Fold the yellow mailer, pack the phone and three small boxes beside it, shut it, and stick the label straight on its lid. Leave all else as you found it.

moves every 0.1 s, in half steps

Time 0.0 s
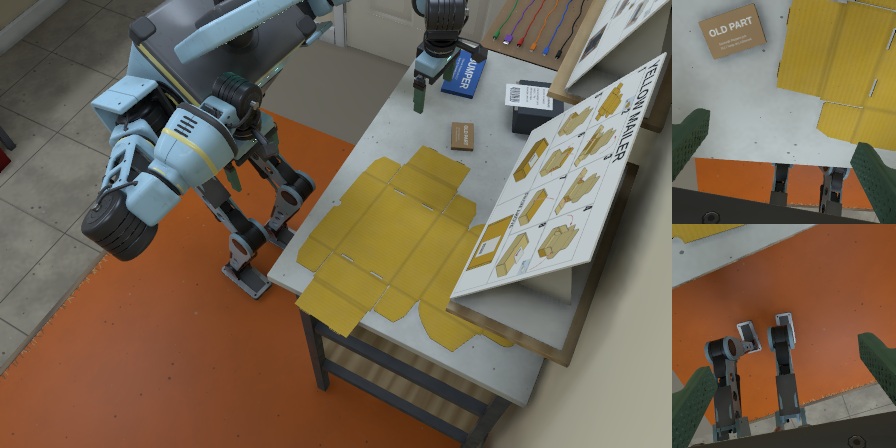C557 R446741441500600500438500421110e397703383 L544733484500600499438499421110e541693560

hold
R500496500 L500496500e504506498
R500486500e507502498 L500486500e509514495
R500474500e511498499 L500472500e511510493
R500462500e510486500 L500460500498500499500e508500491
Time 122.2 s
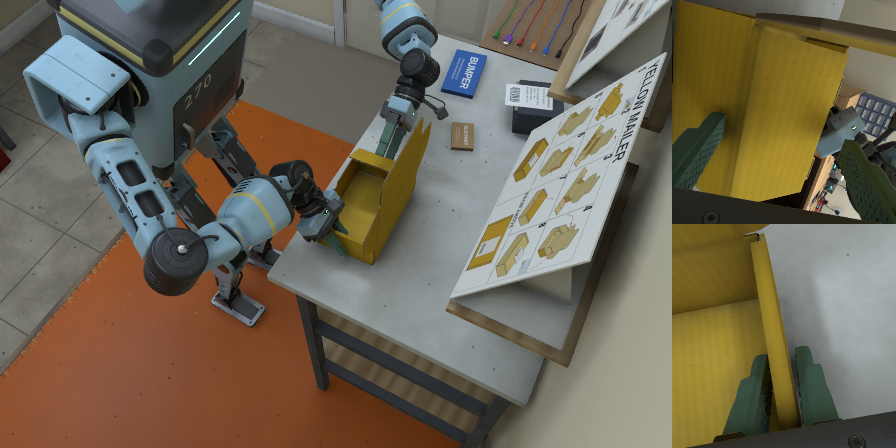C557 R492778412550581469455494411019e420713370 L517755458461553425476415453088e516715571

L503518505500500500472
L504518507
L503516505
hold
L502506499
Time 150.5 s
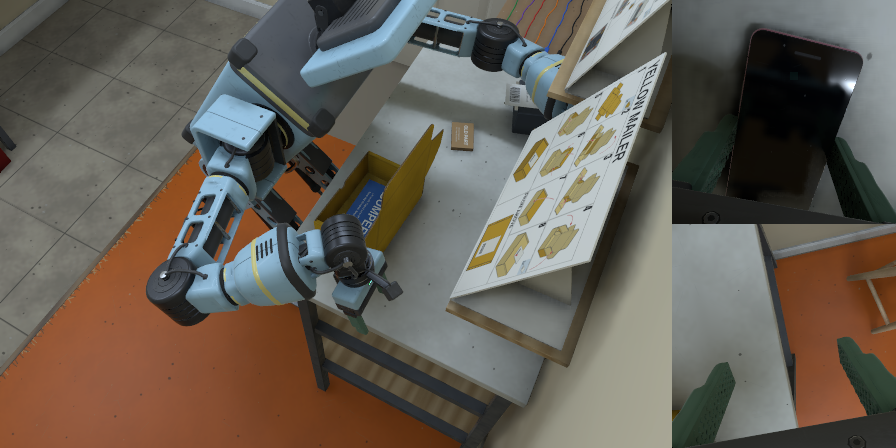C557 R506752362523597488452500412080e421725362 L626779456500600500418500557069e583730520

L447486524e522498563
L433496531e522504575
L420496537e518508575
L404496541e514512573
L392492545e510504570
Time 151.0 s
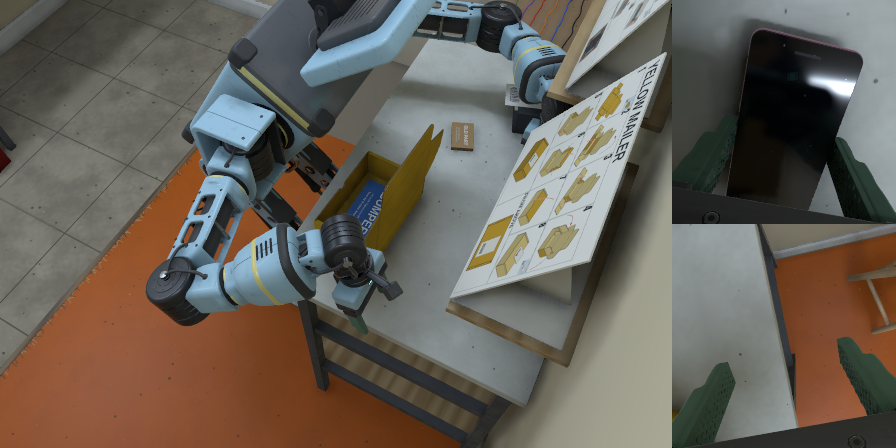C557 R506752362523597488452500412080e421725362 L607777464501600499418501557069e588731538

L387490548
L389482547504502502500
L389474547505502501500
L393460547506502499500e501480522
L398450547506504499500e500448516
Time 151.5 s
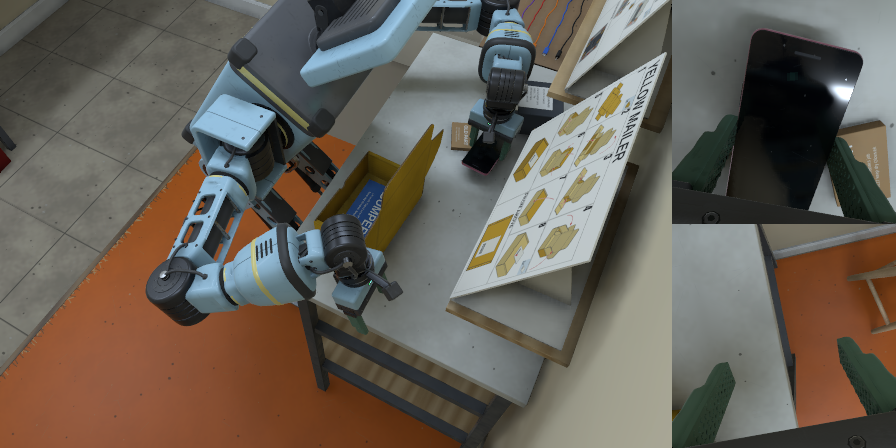C557 R506752362523597488452500412080e421725362 L578771476502600502419500558069e590730550

L403442544504502500500e499442510
L404436538e496432505
L403432528497498502500e491426500
L401430515491496505500e490436490
L395440493486492508500e490452471
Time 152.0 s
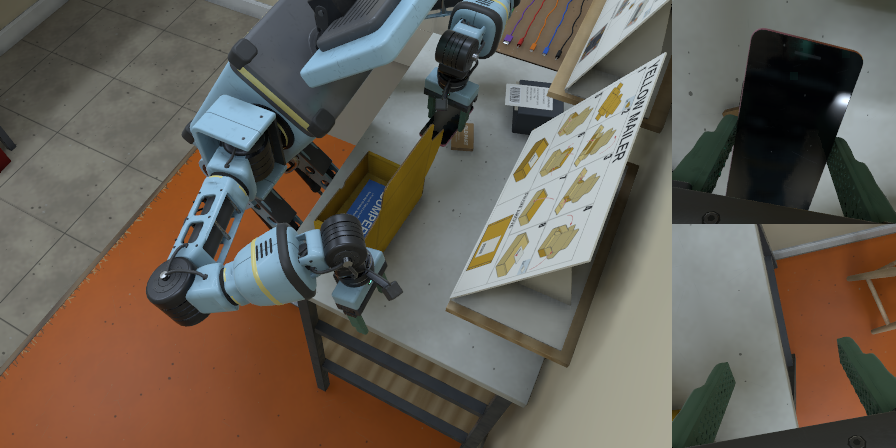C557 R506752362523597488452500412080e421725362 L555756485502600501419501558069e588713551

L392456467482490513500e489464449
L394474443482492513500e488474426
L401490428485494511500e480486401
L408502416491496508500e475496388
L415508408e462498377
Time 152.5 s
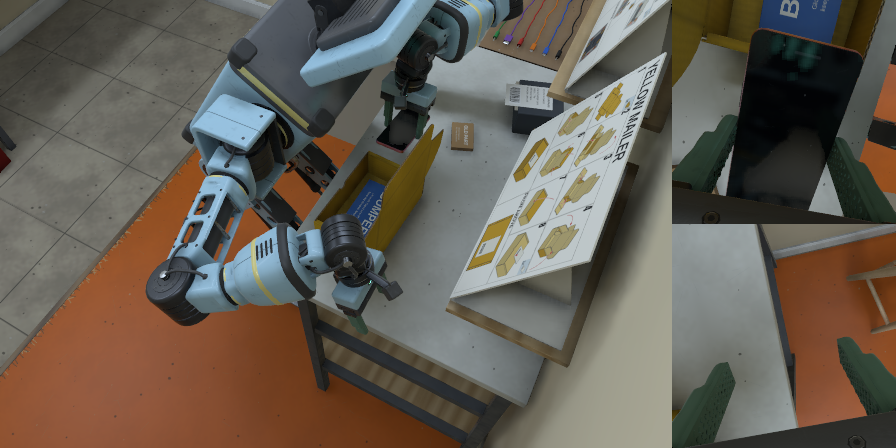C557 R506752362522597488452500412080e421725362 L526749470494599487415501552069e584707530

L424514403e453496382
L433522398500500500500e445498388
L444530394e442506399
L456538391497498499500e445518412
L472550419e461522439
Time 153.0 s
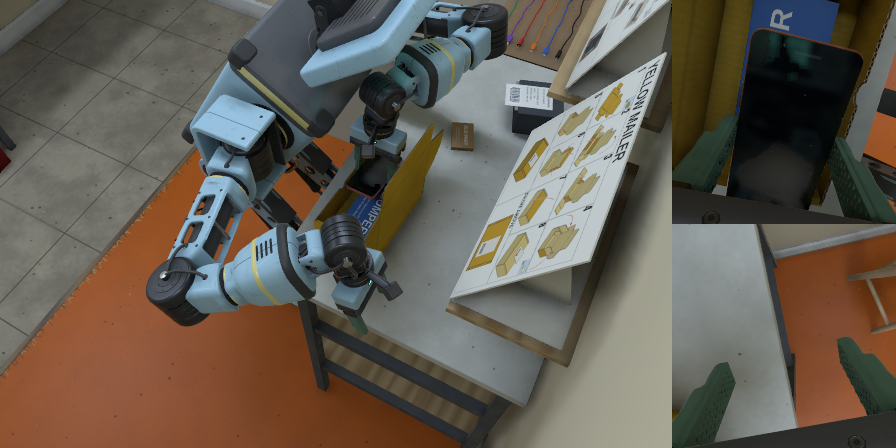C557 R506752362522597488452500412080e421725362 L510755446494599488415501552069e570708502

L487560461499498498500
L497566490
L500568500501500497500
L500556500
L500536500502500499500
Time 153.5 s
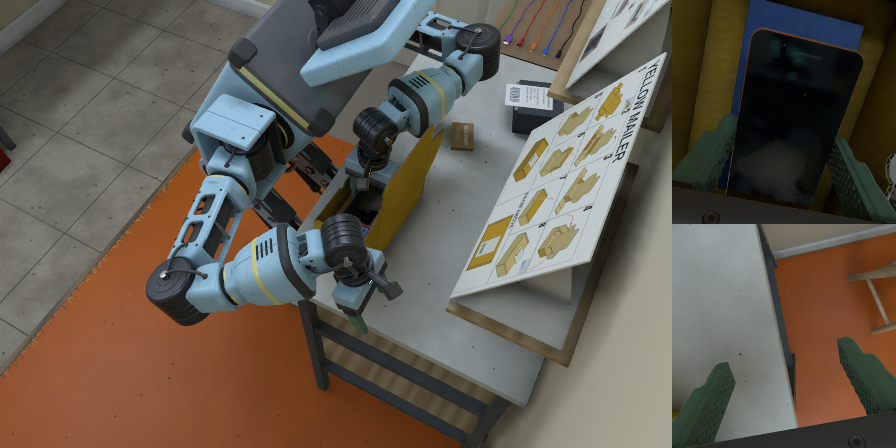C557 R506752362523597488452500412080e421725362 L508771439495599488414502551069e568716496

L500522500
L500520500
L500516500
L500508500
hold
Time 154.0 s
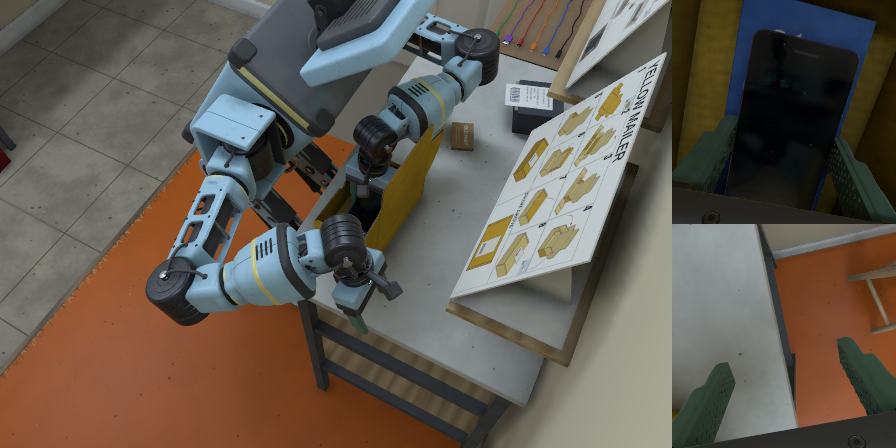C557 R506752362523597488452500412080e421725362 L508776439495599489414501551069e568718496

hold
L500506500499500498510
L500506500499500498508
hold
hold
L502498499497500499500
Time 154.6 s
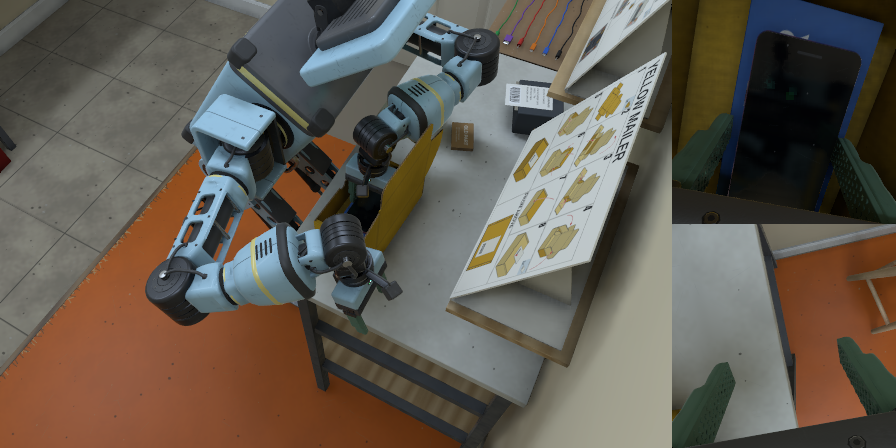C557 R506752362523597488452500412080e421725362 L508776439495599489414501551077e567718496

L502462499
L501424497496500500500
L501404497495500503500e497448511
L505412509
L524444546498502501500
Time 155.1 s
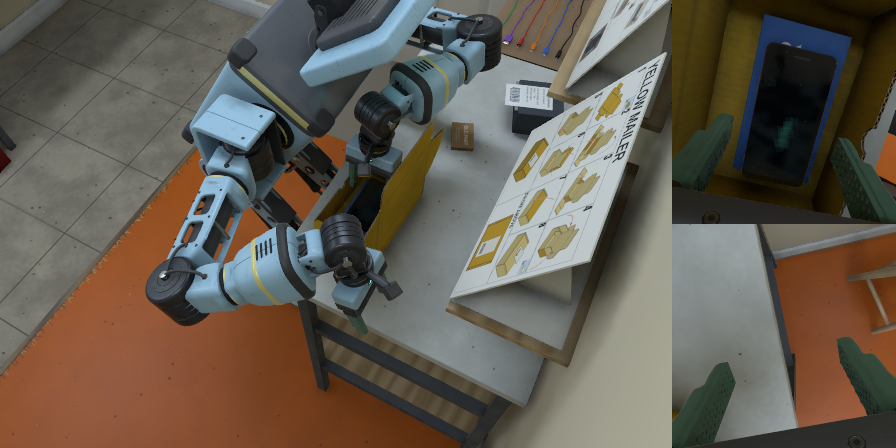C557 R506752362523597488452500412080e421725362 L508759439494599486414502551077e568709499

L543478584502506499500
L556492597502506499500
L557494599502506499500e555504596
L560494597503504498500e549504601
L563496595505504497500e541506603
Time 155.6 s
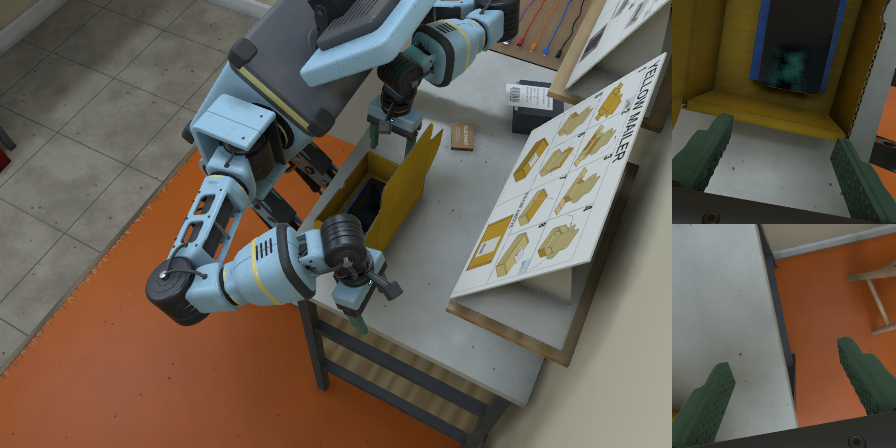C557 R506752362523597488452500412080e421725362 L522755463494599486416503555077e582709522

L567498593507504496500e534506607
L572498590509504495500
L580502583509504492500
L587508572509504492500
L597520548509502492500
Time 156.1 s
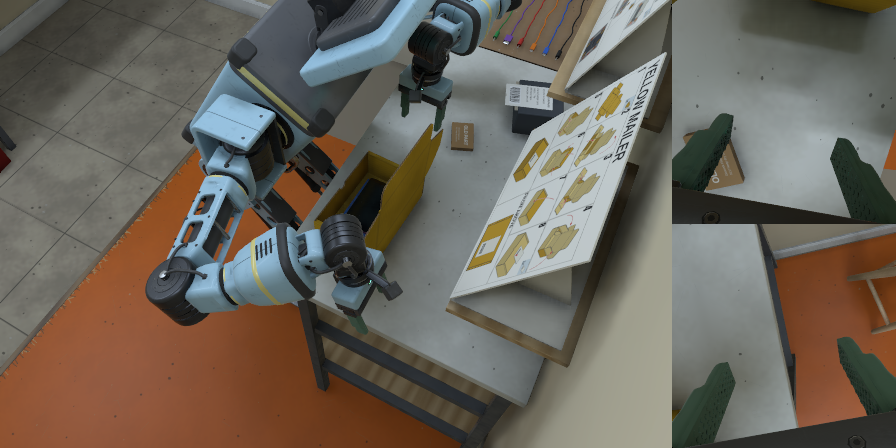C557 R506752362523597488452500412080e421725362 L542755486499600493419504558077e588713550

L602530525508500493500
L603540499506500494500e501530538
L601546479503500494500e502530515
L598550467503500494500e503528498
L597552461503500494500e504522486
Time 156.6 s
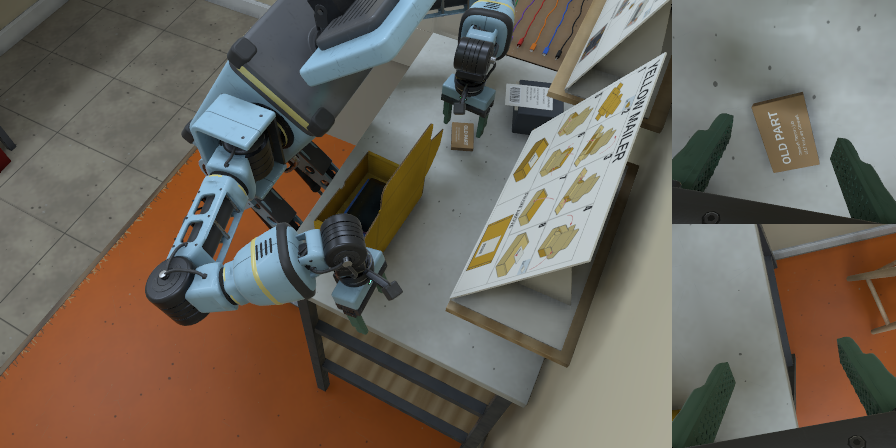C557 R506752362523597488452500412080e421724362 L569765485504600497419505558077e589721559

L598548458503500494500
L600542457503502494500
L601534456503504494500
L603528455505506493500
L605522454508506493500
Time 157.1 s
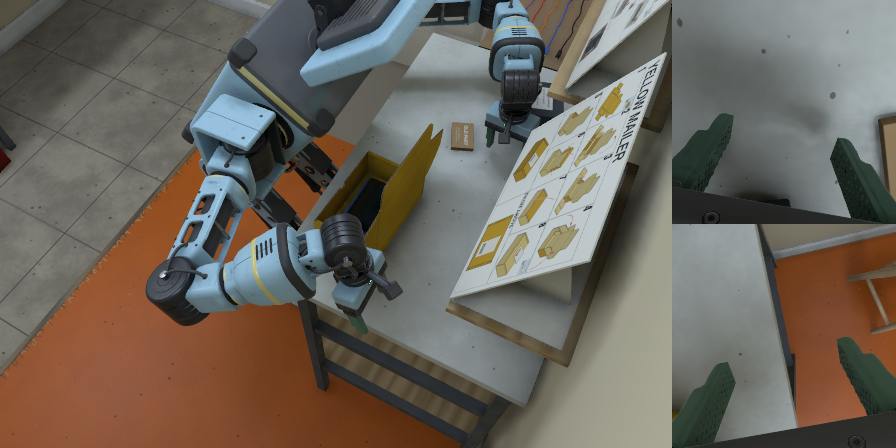C557 R506752362523597487452500412080e421725362 L595775474509600501421506560077e590726550

L606516456508508493500e496498433
L607512457507508492500e493494428
L610508463508508491500e487494429
L611504480510510490500e486496432
L611502505511512491500e487496445
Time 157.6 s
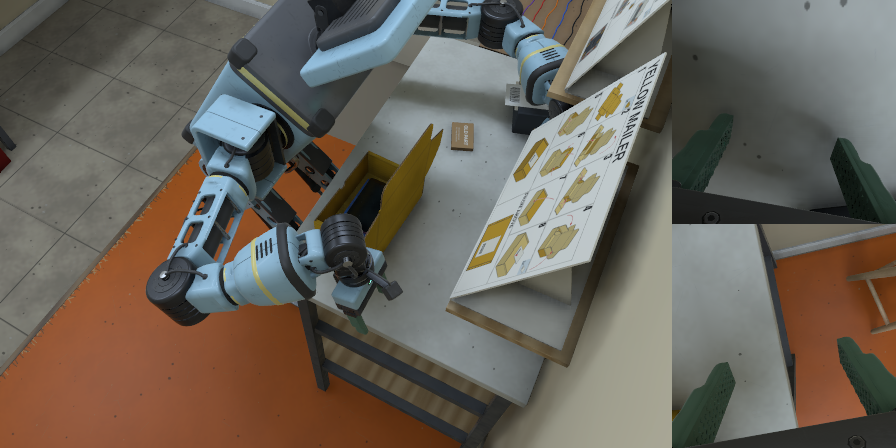C557 R506752362523597487452500412080e421725362 L624777465514599509426505567077e587725532

L602498538513514490500
L592494565513514490500
L579492586513514490500
L567492598513514490500
L561492599511514491500e511486563
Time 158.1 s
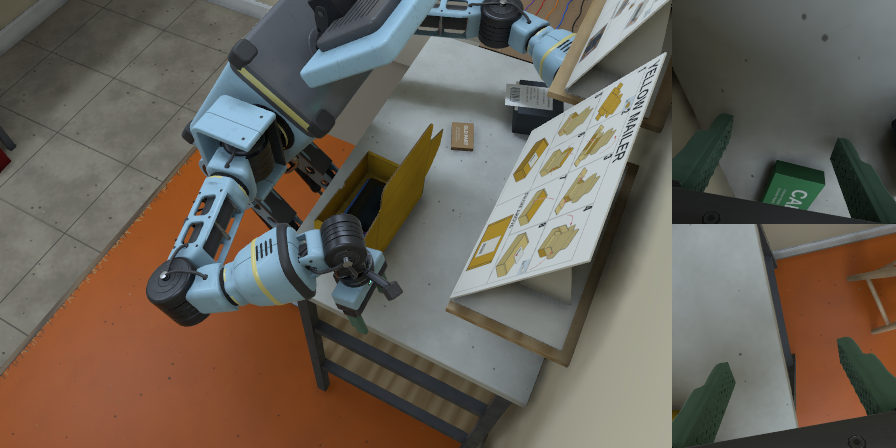C557 R506752362523597488452500412080e421725362 L645776480522596517434502575077e588724535

L553490589509512492500e508488555
L531494554
L510502517503502498500
hold
hold
